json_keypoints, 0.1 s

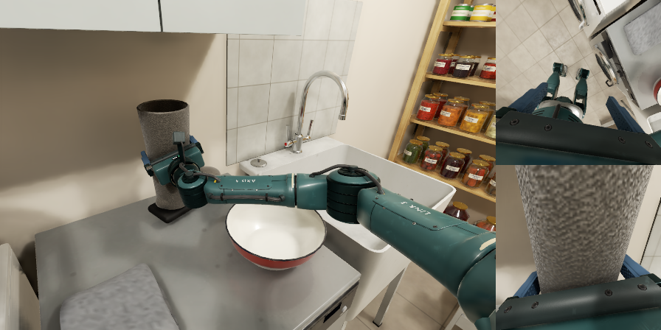R 583 -703 1060, 61 -79 5, -77 -58 28, 110. L 285 -45 1212, 0 0 -100, 0 -100 0, 110. Camera 298 -107 1350, 10 -88 -47, -99 -14 4
{"right": {"points": [509.2, -608.4, 1053.8, 632.6, -665.5, 1042.3, 533.0, -740.4, 1078.5]}, "left": {"points": [285.4, -44.7, 1331.6, 285.4, -109.6, 1211.6, 285.3, 20.4, 1211.6]}}

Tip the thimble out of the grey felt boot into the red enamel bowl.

{"right": {"points": [505.7, -608.4, 1042.9, 626.5, -665.2, 1029.8, 537.1, -736.9, 1065.4]}, "left": {"points": [285.0, -43.9, 1331.8, 285.1, -108.9, 1211.8, 285.0, 21.1, 1211.8]}}
